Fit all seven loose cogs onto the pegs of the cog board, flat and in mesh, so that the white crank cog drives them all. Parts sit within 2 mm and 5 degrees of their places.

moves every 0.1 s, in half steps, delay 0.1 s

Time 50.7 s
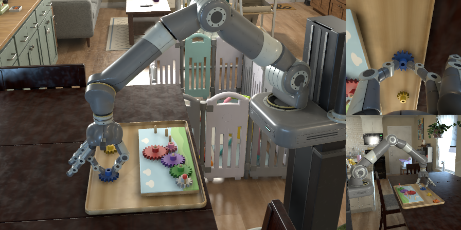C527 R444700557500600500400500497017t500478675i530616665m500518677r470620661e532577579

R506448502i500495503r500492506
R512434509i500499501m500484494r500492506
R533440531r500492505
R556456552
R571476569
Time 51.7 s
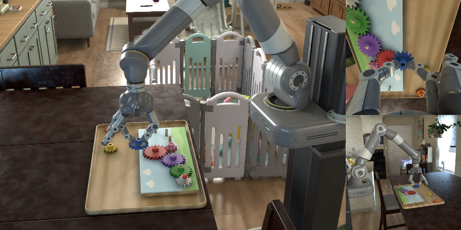C527 R470683581499600500400499496017t500478675i530608670m500518677r470600674e555555592

R579500573
R577500573
R567504565
R556508554r500498500
R539514536
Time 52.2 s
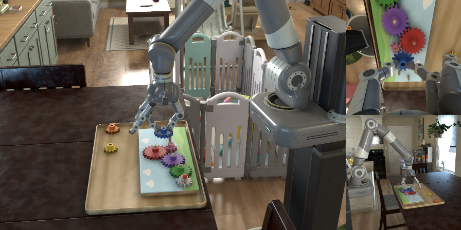C527 R490684600499600499400499496017t500478675i530608670m500518677r470596676e569547602

R525518521
hold
R506504502
hold
hold
hold
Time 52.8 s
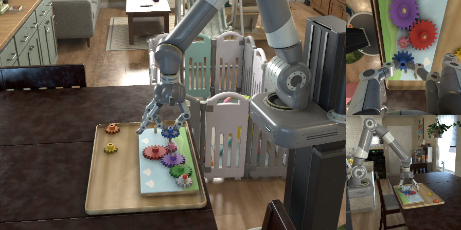C527 R495687604500600500400500496017t500478675i530608670m500518677r470595676e571547603

R502502500500498500500
R502504502500492500500
R502506502500488500500
R502508502500492500500
R502510500
R502510500
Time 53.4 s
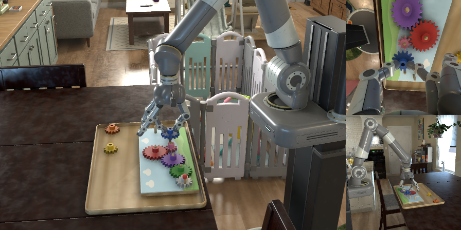C527 R495688604500600500401500489017t500478675i530608670m500518677r470595676e570547603

R504510500
R504512500
R504512500
R504510500
R504510500
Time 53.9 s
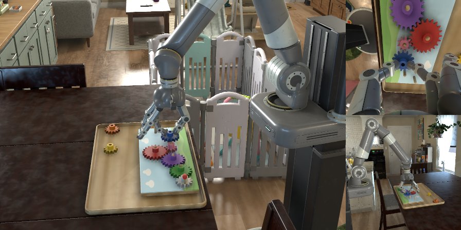C527 R494691604500600500401500489016t500478675i530608670m500518677r470595676e567548603

R504512500
R502512500
R504512500
R504510500
R504510500
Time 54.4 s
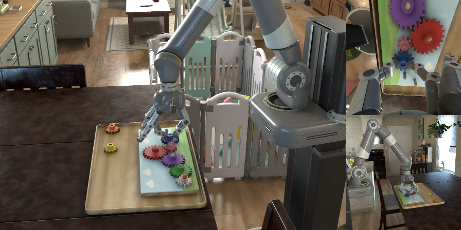C527 R494694604500600500401500489016t500478675i530608670m500518677r470595676e565549603

R504510500
R504508500
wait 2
R502502500t500505498m500492497
R502500500t500499500m500499500
Rt500498500m500501500
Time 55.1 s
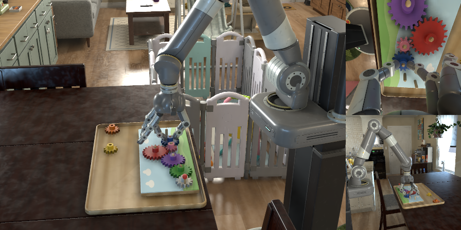C527 R494696604500600500401500489017t500478675i530608670m500518677r470595676e564550602

Rt500497500m500503500
Rt500497500m500504500
Rt500497500i500501499m500504500r500502499
Rt500497500
hold
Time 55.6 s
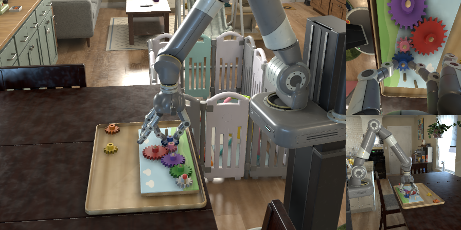C527 R494696604500600500401500489025t500474675i530608670m500523678r470595676e564550602

R504498500t500499500
R504486500t500501500
R500470500t500501500i500511492m500501500r500512494
R488456499t500500501i500509494r500520489
R470452497500498500500i500515488m500501500
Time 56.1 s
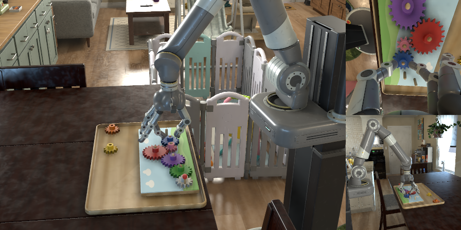C527 R494692604500600500401500489027t500473675i530606672m500524678r470599674e566548603

R440468491i500510492m500501500r500514490
R416486488500496500500t500499500r500510492
R407498486500496500500i500505496r500508494
R407500486500496500500i500506495
R408500488500496502500r500502498
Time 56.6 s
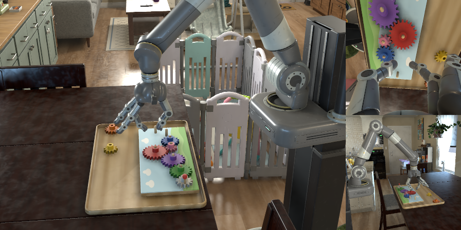C527 R476685602500600500401500487030t500472676i530614666m500525678r470623659e559552601

R406502488500496502500
R407504486500496502500i500505496r500503497
R411508486500496502500
R428518491500496502500i500505496
R450528494i500505496
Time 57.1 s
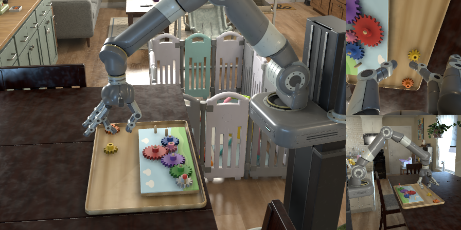C527 R449685599501600500401501483030t500472676i530618663m500525678r470622659e540564599

R474530497500498504500i500505495
R492526498
R500516500i500504496
hold
R504500500
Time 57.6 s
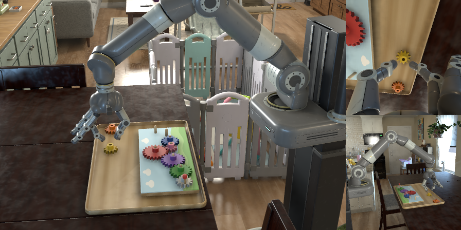C527 R441692598500600500402500481030t500472676i530620661m500525678r470622659e532571598

hold
hold
hold
R504518500i500505496
R504534500
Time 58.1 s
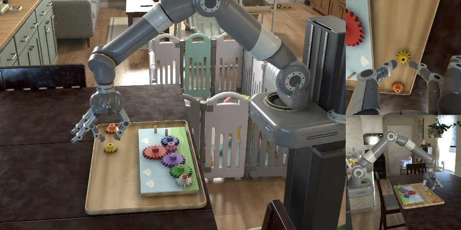C527 R441692598500600500402500481030t500472676i530621660m500525678r470622659e532571598

R504536500i500503497
R502526502t500504500m500496500r500502498
R504516502t500508500m500493500
Rt500504499i500499501m500495499
R504502500t500503500i500500501m500498500r500503497
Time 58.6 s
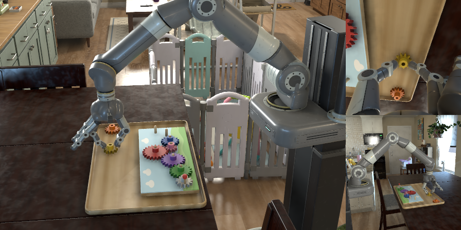C527 R441700598500600500402500481024t500475676i530625657m500522678r470622660e529574598

Rt500505500m500496500
Rt500504499i500499501m500495499r500503497
Rt500507498i500496504m500488496r500499500
Rt500510496i500492506m500483493r500495504
Rt500510496i500491507r500493505
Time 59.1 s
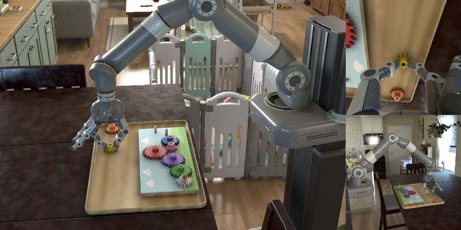C527 R441700598500600500402500481017t500479676i530623659m500519678r470619662e529574598

R502498500t500512496i500492506m500483494r500495504
R502486500i500492505r500497502
R504470500i500492505r500499500
R506450502t500511496i500492505m500483493
R512438505i500492505r500496502
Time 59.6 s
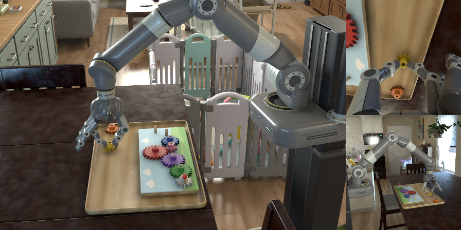C527 R441696598499600500402499481016t500479676i530609669m500519678r470609670e531572598

R537442514500504498500i500492505r500493504
R567454525502508498500i500493504r500492504
R587474534500508500500
R594492538500508500500r500495502
R596502540500508498500i500498501r500495502
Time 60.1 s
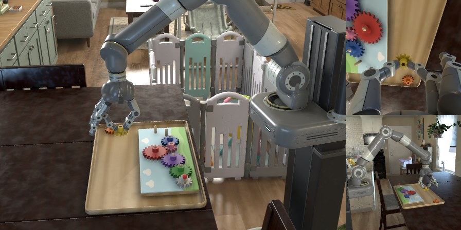C527 R454683602499600500401499485016t500479676i530599675m500518678r470600674e544560601

R596502538500508498500
R596500538500508498500
R594500538500508498500
R585504534500508498500
R569508527502506498500
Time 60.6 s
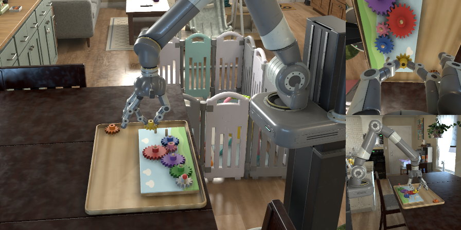C527 R480683612499600500400499493016t500479676i530597676m500518678r470595676e562550605

R547514518502504498500
R530518511
R514512507500502500500
R506504502
hold
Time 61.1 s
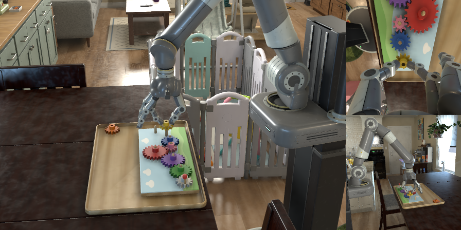C527 R491687617500600500400500497016t500479676i530597676m500518678r470595676e568548606

hold
hold
R504502500500502500500
R504504496502506500500
R504506496
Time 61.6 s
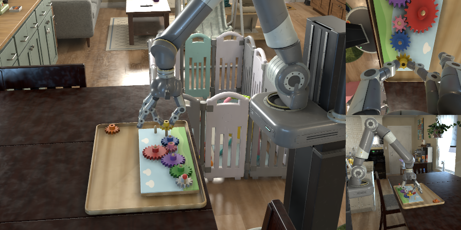C527 R491687617500600500400500499016t500479676i530597676m500518678r470595676e568548606

R502508498502502502500
R502510500
R504510500
R504510500
R504510500
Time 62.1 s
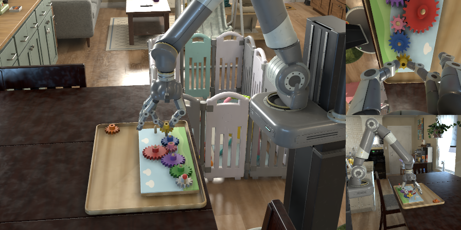C527 R491689616499600502400499500016t500479676i530597676m500518678r470595676e567548606

R504512500
R502512498
R502510498
R504510500
R504512498
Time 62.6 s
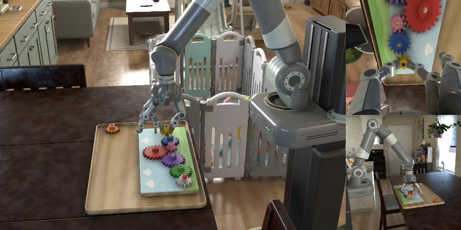C527 R491692616499600502400499500016t500479676i530597676m500518678r470595676e565549605

R502512498
R504512498
R504514498
R502514498
R502512496
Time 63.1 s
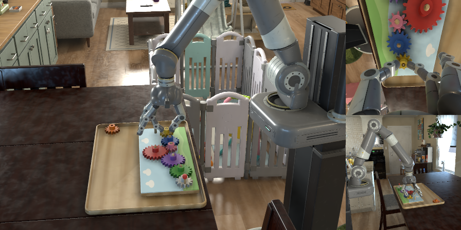C527 R491695617499600502400499500016t500480676i530597676m500518678r470595676e563550605

R504512496
R504512496
R504502498
hold
hold
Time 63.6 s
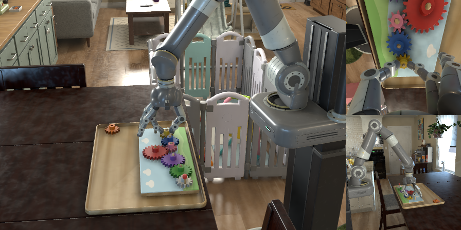C527 R491696616499600502400499500016t500480675i530597676m500519678r470595676e561550605

hold
hold
hold
R502498498
R502494498
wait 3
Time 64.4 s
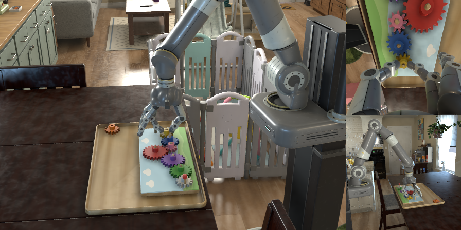C527 R491695616499600502400499500016t500480675i530597676m500519678r470595676e562550605

hold
hold
R502498498500502500500
R502496498500506500500
R504498498500508500500
R504504498
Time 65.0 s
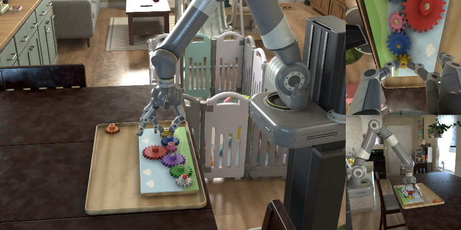C527 R491695616499600502400499502016t500480675i530597676m500519678r470595676e562550605

R502506498
R502504498
hold
hold
Rt500505498m500491497
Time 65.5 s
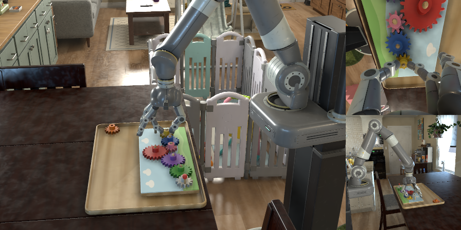C527 R491696616499600502400499504016t500480675i530597676m500519678r470595676e561550605

Rt500499500m500499500
R504498498t500498500m500501500
Rt500497500m500503500
Rt500497500m500503500
Rt500495500i500508496m500504500r500508496
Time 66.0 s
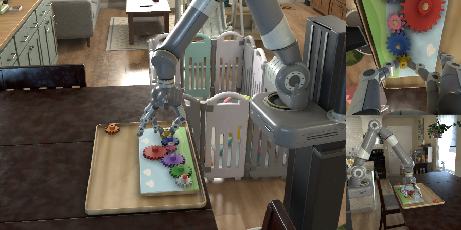C527 R491695616499600502400499504021t500477676i530597676m500522678r470595676e562550605

Ri500516491r500516491
Ri500520487r500517490
R502498500i500516488r500516490
R502484500i500512490m500501500r500512492
R500470502r500510492
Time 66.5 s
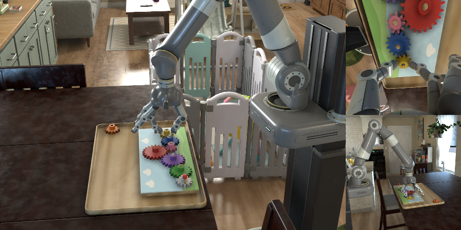C527 R491695616500600502400499504029t500473676i530618663m500525678r470616664e562550605

R486456505500498500500i500505496r500506495
R468454511500496500500r500504496
R439468521500492500500
R417486528500490500500
R407498530500490498500
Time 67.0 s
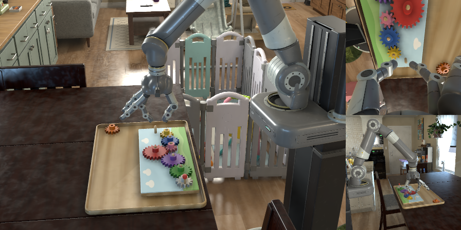C527 R481684620499600502400499500030t500473676i530625657m500526678r470624657e563550606

R407502530500488500500
R409502532500488502500
R409500532498490502500
R407502530498490500500
R411508530500488502500
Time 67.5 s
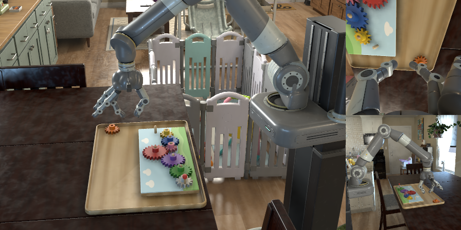C527 R454684629501600500401501489030t500473676i530625657m500526678r470624657e544560610

R427518525500490502500
R449528518500492502500
R474532509
R492528504500498502500
R500514502500498502500
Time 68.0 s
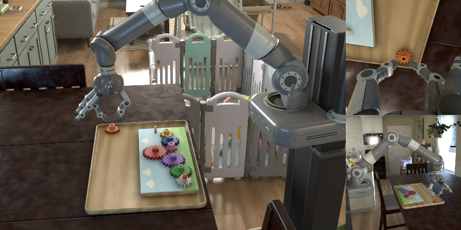C527 R438691634501600500402501482030t500473676i530625657m500526678r470624657e529574614

hold
hold
hold
hold
R504520500
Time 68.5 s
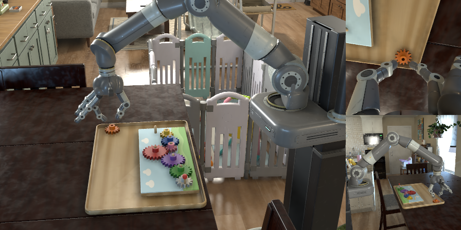C527 R438692634500600500402500481030t500473676i530625657m500526678r470624657e528575615

R506536500
R506538502
R504528502500500502500t500504500m500496500
R504516500t500507500m500493500
R502506498t500503499i500499501m500494498r500499501
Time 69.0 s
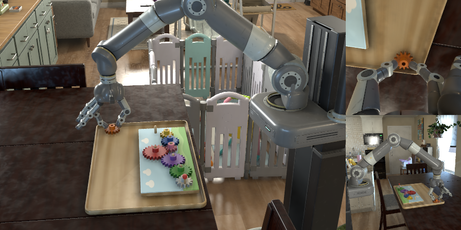C527 R438699635500600500402500481026t500474676i530625657m500524678r470624657e526577615

Rt500502500i500500499m500497500r500501500
R504500500m500498500
Rt500506499i500498501m500492498r500496504
Rt500510497i500497503m500485494r500493506
Ri500494504r500492507
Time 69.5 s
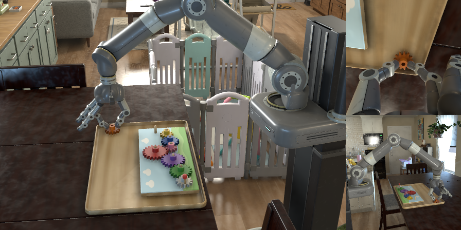C527 R438700634500600500402500481018t500478675i530619662m500519678r470623658e526578615

Rt500510497i500494505m500485495r500492506
R504498500i500492505r500492506
R504486500i500492505m500485495r500492506
R504470500i500492505m500484494r500492505
R506450498t500510496i500492505r500493504
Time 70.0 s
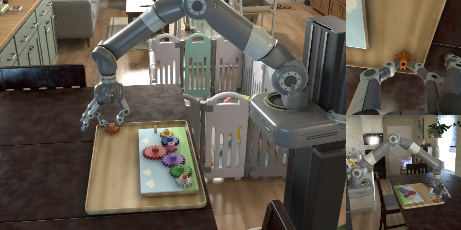C527 R438698634500600500402500481016t500479675i530608670m500519678r470611668e526577615

R514436497i500492504
R542440492500498500500r500494503
R575456483i500496502r500493504
R595476478500498500500i500495502r500493503
R603492476500496498500
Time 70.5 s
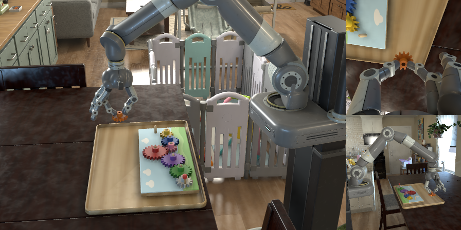C527 R449684631499600500402499480016t500479675i530598675m500519678r470600674e537566613

R603502474500496498500r500496501
R601502476
R593504478500498498500
R575508481500496498500
R551516488
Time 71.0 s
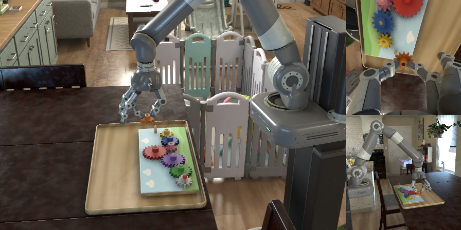C527 R475684624499600500403499477016t500479675i530594676m500519678r470595676e557553610

R532518495
R516512499
hold
hold
hold
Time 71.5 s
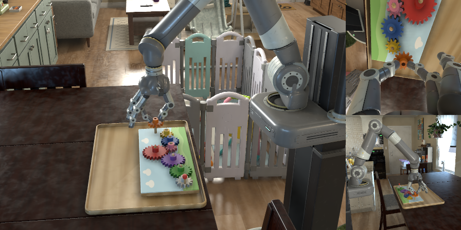C527 R481687623500600500403500476016t500479675i530594676m500519678r470595676e560551609

hold
R504502500500508500500
R502504502500522500500
R502508502500522502500
R502510500500510502500
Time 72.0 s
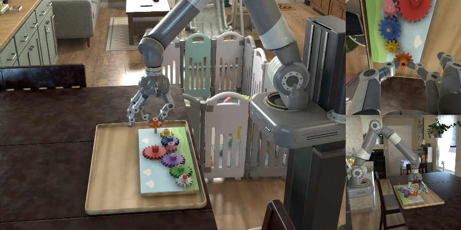C527 R481687623500600500401500486016t500479675i530594676m500519678r470595676e559551609

R504508500
R504508502
R504510502
R502510500
R502510500
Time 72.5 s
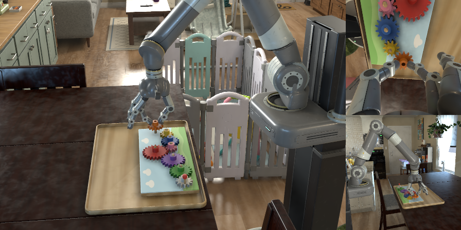C527 R481690623499600500401500489016t500479675i530594676m500519678r470595676e558552609

R504510500
R504510500
R504510500
R502510500
R502510500
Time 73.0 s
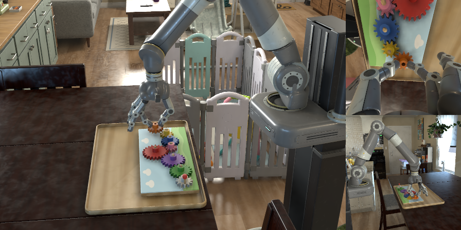C527 R481692623500600500401500489016t500479675i530594676m500519678r470595676e556553609

R504510500
R504510500
R504510500
R502510500
R502508500
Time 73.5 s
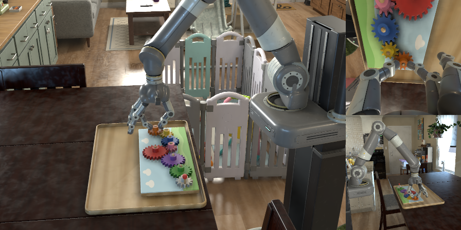C527 R481695623500600500401500489016t500479675i530594676m500519678r470595676e554554609

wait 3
Rt500505498m500492497
R504500500t500499500m500499500
Rt500498500m500501500
Rt500498500m500503500
Rt500497500m500504500
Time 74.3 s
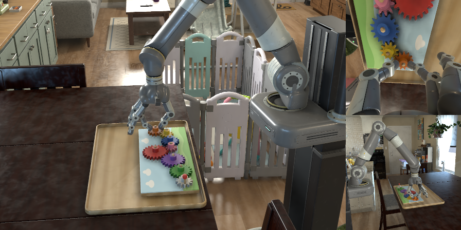C527 R481696623499600500401499489020t500477675i530594676m500520678r470595676e554554609

Rt500496500i500502499m500504500r500502499
Rt500497500i500506497r500505498
Rm500502500r500505498
R502500500i500513493r500512494
R502490500t500499500i500518489m500501500r500518489
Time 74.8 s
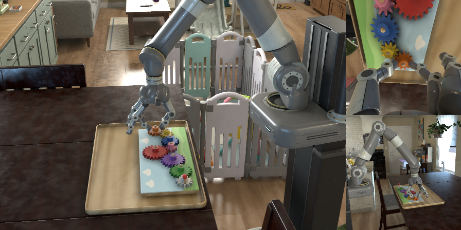C527 R481696623499600500401500489028t500473675i530600674m500525678r470600674e554554609

R504478500i500519488r500518488
R504464500i500513491r500514490
R504450498i500508493r500509493
R506436490
R509428478i500505496r500503497
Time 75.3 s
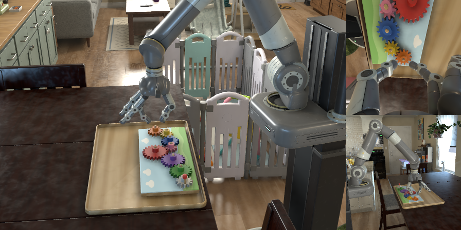C527 R481686622499600500401499488029t500473675i530620661m500525678r470622659e559551609

R514430465i500503497
R514436455i500503497
R514448457i500505496
R514458463i500503497
R511470472
